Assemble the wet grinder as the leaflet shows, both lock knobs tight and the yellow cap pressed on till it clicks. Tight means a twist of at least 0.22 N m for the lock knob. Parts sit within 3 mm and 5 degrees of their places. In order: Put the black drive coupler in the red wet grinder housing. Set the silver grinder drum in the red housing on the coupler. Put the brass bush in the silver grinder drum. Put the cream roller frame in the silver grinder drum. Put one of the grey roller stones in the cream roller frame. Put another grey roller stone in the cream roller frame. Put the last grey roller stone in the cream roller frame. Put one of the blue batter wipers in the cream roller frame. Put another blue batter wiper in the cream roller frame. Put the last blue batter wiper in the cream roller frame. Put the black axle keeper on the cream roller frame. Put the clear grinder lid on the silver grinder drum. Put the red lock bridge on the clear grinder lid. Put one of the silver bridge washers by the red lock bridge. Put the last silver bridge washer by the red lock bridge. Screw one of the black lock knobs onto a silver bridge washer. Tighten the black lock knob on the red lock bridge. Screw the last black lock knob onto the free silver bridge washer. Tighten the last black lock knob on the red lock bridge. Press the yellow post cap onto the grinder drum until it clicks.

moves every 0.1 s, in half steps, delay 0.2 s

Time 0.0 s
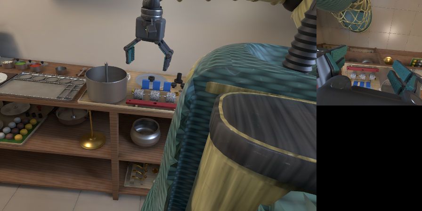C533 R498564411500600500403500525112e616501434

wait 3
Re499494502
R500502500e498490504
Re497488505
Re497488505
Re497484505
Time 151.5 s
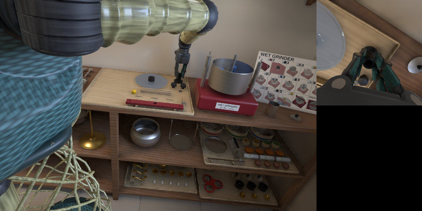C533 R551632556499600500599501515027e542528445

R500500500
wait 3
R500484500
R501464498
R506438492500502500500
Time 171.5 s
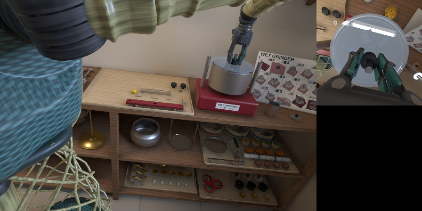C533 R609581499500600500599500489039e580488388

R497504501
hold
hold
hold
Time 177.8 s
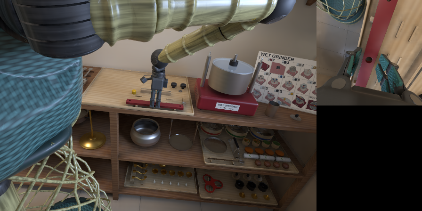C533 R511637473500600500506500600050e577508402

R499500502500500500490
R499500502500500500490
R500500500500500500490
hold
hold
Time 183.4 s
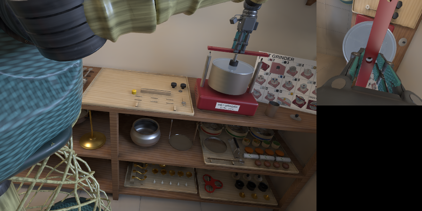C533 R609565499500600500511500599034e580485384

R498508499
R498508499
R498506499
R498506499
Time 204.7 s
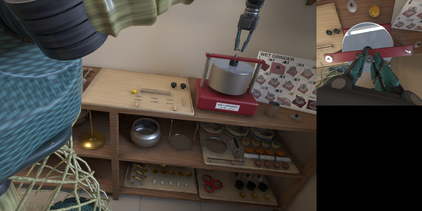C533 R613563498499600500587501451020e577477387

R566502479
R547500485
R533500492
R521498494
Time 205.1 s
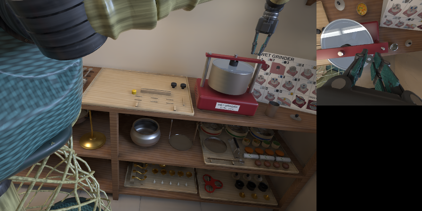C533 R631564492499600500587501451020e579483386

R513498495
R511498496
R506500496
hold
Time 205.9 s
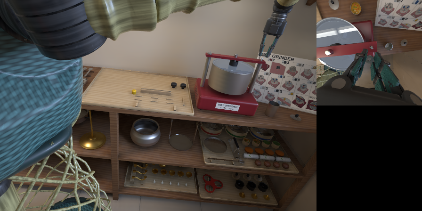C533 R638564489500600500587500451020e579485387

hold
R504500511500498500500
R511502523
R514510531
R514518527
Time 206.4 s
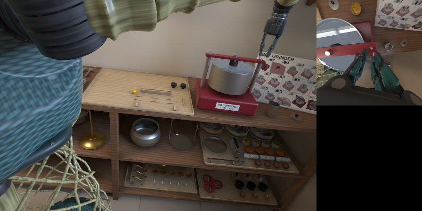C533 R639564490500600500588500452020e579485388

R507520512
R501516503
R497510501501494498500
R497506501500486500500
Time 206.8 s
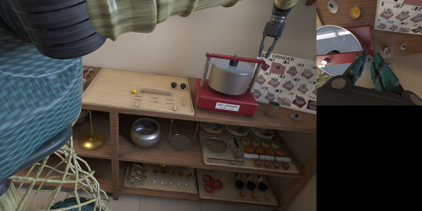C533 R642568495500600500588500452020e577490396

R499502502500478500500
R500502500500472500500
R498502499500472500500
R500504500500472500500
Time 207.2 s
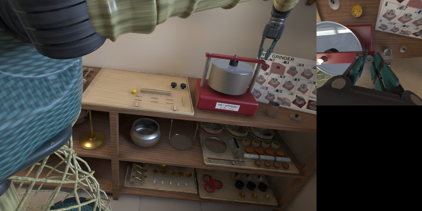C533 R642569495500600500592500461020e577492396

R499502502500476500500
R497502501500480500500
R498500499500486500500
R500502500500490500500
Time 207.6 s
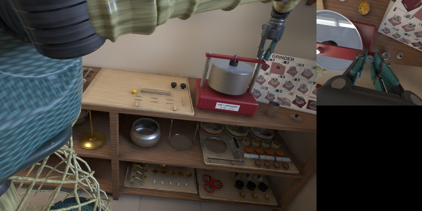C533 R642570495500600500598500480020e578493396

R500504500
R497508501
R497508501
R498506499
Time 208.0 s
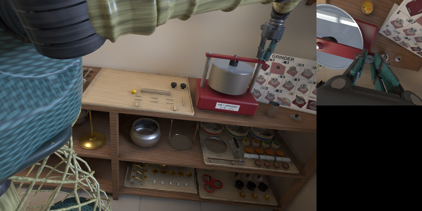C533 R642571495500600500599500488020e578494396

hold
R500502500
hold
hold
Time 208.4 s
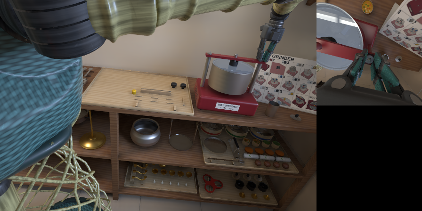C533 R642572495500600500599500488020e578494395

hold
R497502501500500500512
hold
hold
R500504500
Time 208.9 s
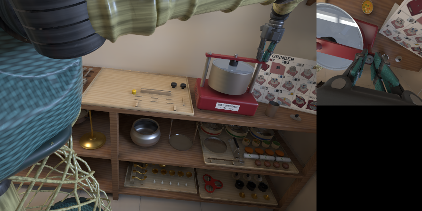C533 R641572495500600500599500488023e578494395

R500494500
R499480502e494486499
R488460505500494500504e492472498
R470442512500488500500
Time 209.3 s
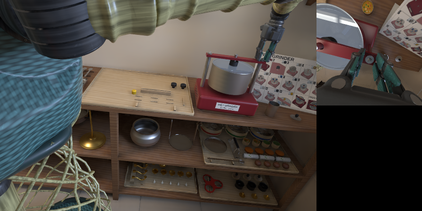C533 R642571495500600500599500488032e578494395

R445448522500480500500
R424474532500470500500
R414498538500466500500
R411506541500464500500
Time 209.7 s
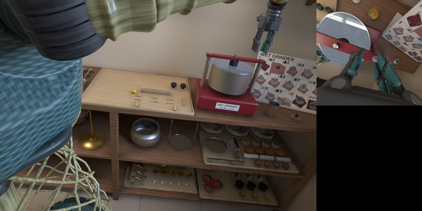C533 R633561499500600500600500500036e577487395

R410506538500462500505
R406506537500462500500
R405508540499462502500
R408512542499464502500
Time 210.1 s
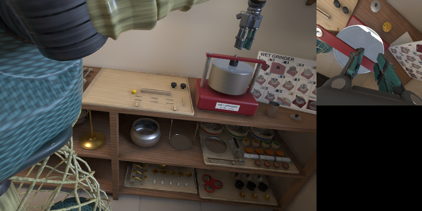C533 R614563507501600500596499528041e575483396

R412516539499464502500
R416522535502462501500
R422528531502462501504
R425536530500462500500
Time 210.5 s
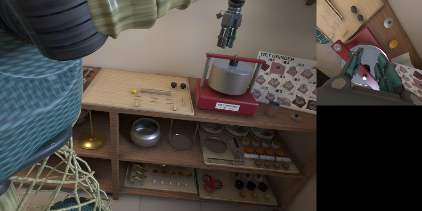C533 R594566516500600500584500554041e572483401

R430546530499462502500
R435554528499462502500
R441560525500464500500
R447566523502464501500
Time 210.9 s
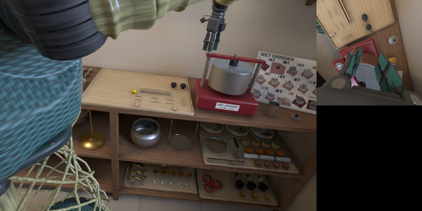C533 R579575523500600500566500576045e570486407

R452576521502464501505e490536531
R455584518500462500500
R456586516500462500500
R458586517502462501500
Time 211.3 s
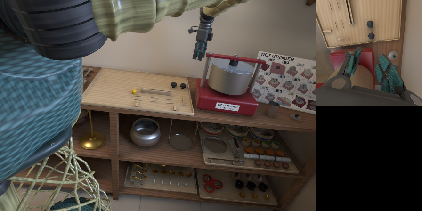C533 R568591528500600500542500591050e568493414

R461588516502466501500
R466592515502470501500
R472586511500476500500
R481572506500484500500
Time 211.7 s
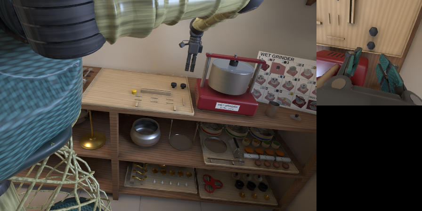C533 R559610532500600500516500599050e565505421

R490554502
R496540500503496499500
R497528501
R498518499
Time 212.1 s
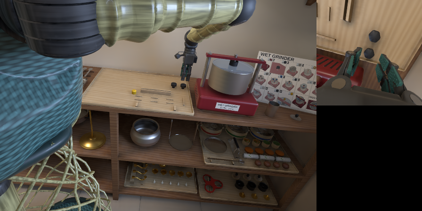C533 R556625533500600500506500600050e563515425

R500512500500500500500
R500508500
R500504500
hold
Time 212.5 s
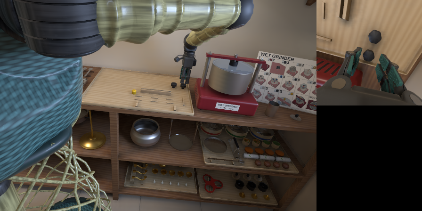C533 R556629533500600500505500600050e562518426

hold
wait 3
R500512500500502500500
R501526498
R499532497
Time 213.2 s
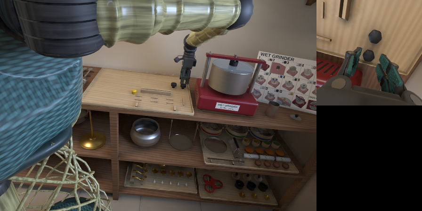C533 R556629533500600500505500600050e562518426

R498528499
R498520499
R500512500
R500508500
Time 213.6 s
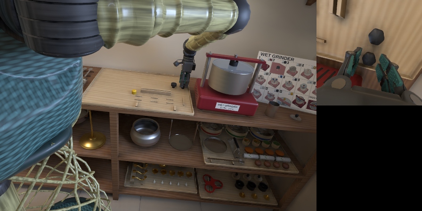C533 R556636533500600500506500600050e562522427

R498506499
R498504499
hold
R500500500500500500460
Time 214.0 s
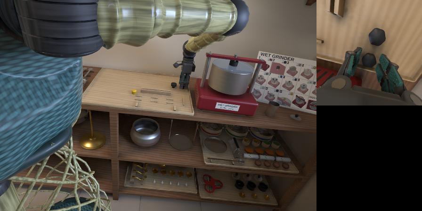C533 R556638533500600500506500600050e561524427

R500500500500500500460
R500500500500500500460
R499498502500500500464
hold
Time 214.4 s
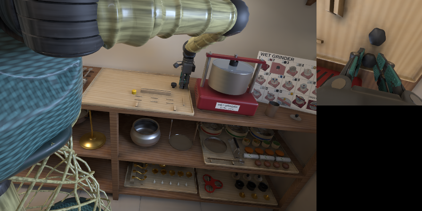C533 R556638533500600500506500600033e561524427

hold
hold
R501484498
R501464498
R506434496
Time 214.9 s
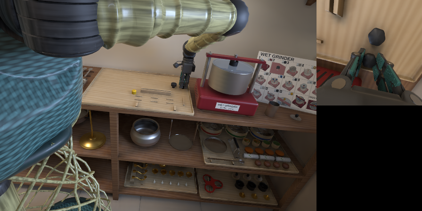C533 R556638533500600500506500600033e561524427

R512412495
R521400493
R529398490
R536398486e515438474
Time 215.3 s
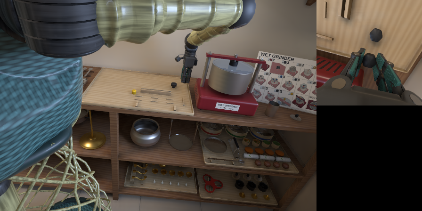C533 R557625532500600501506499600033e564516424

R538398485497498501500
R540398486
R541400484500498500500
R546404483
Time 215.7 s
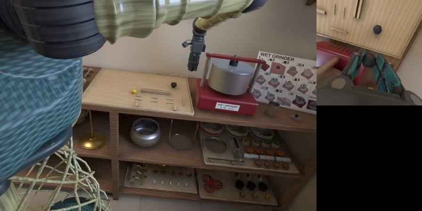C533 R564603530500600500505500600033e567502417

R554408480498498499500
R563416475
R573426473500498500500
R581440471500498500500
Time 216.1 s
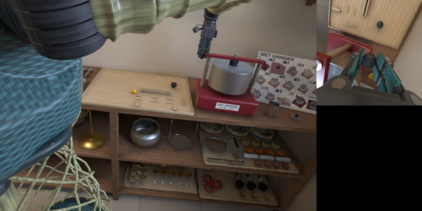C533 R575582526500600500503500600033e570493410

R588450465
R594466463
R598476463500498500500
R598484463
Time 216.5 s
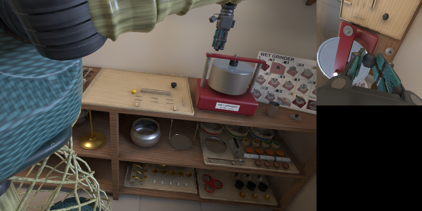C533 R592568519500600500502500600033e574488402

R599490462499498497500
R599492462499498497500
R599492462
R599490462
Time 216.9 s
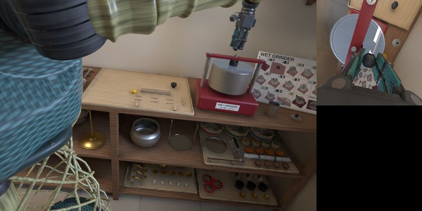C533 R614564510499600500501500600033e577491397

R594492463501498498500
R580494468
R566494474
R548494483
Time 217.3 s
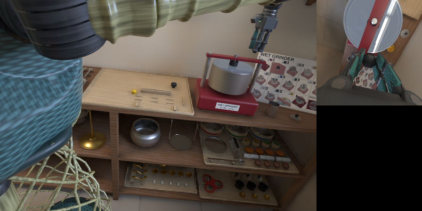C533 R635562501499600500500500600033e578495396

R532496489
R521498493
R513498495
R508498497498498499500
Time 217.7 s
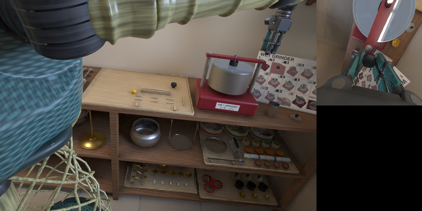C533 R647561497500600500499500600033e577498399

R505496498
hold
hold
hold
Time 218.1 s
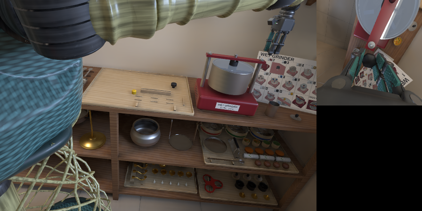C533 R650561496500600500499500600033e577499400

hold
R500500500
hold
hold
hold
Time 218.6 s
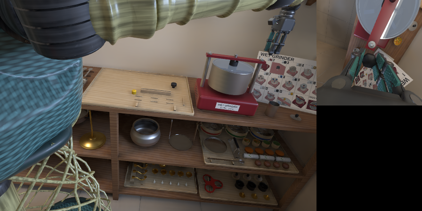C533 R650561496500600500499500600033e577499400

hold
hold
R498496499
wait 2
R497500501
hold
R496498500
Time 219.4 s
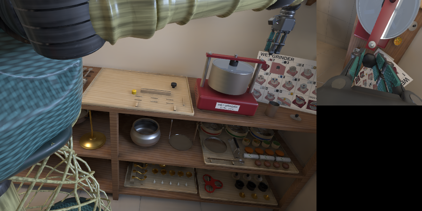C533 R650561495500600500499500600033e577499400

R480498499
R468500498502502501500
R462504497
R462512497
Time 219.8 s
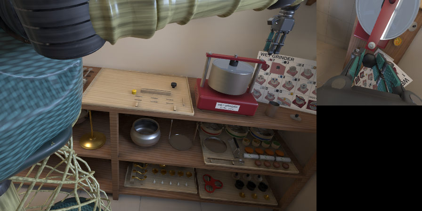C533 R648561495500600500499500600033e577498398

R473518500
R490520502
R497518501
R498514499
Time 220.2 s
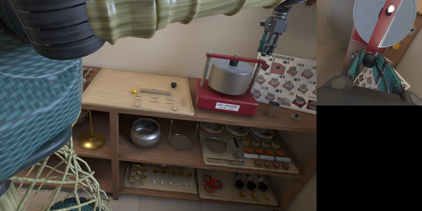C533 R641564495500600500499500600033e580496392

R498510499
R498508499
hold
hold
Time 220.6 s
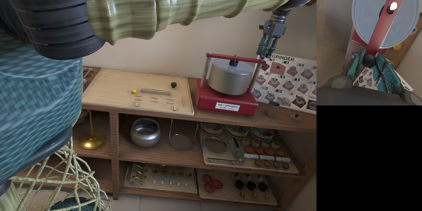C533 R641567495500600501500499600033e580497392

R496504500500522500500
R496504500500548500500
R496504500500576500500
R496504500500596500500e497488505
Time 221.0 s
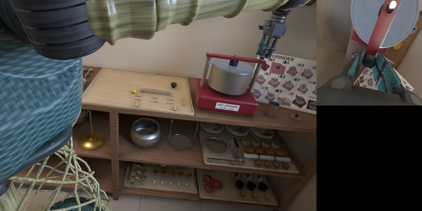C533 R641567495500600501506499600033e580497392

R496504500499604502500
R496504500499606502500
R496504500497606501500
R496504500499606502500
